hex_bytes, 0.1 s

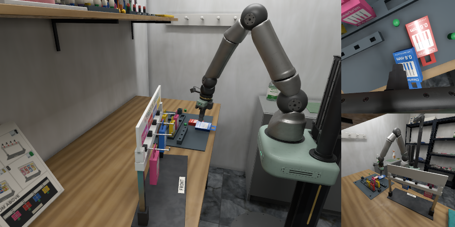R 173 497 1126, -13 99 4, 56 4 82, 0. Base. Camera 573, 0 38 92, 100 -1 0

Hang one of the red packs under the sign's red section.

81380C7F082E83795CFFF800800800
